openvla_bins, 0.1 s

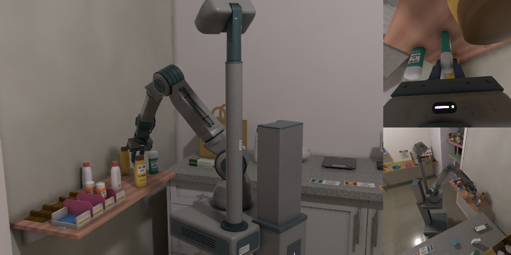R -262 151 1914, -24 78 57, -85 11 -51, 28. Base. Camera 1501, -2 -98 -17

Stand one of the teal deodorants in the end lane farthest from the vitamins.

127 120 126 128 126 128 42 128 128 128
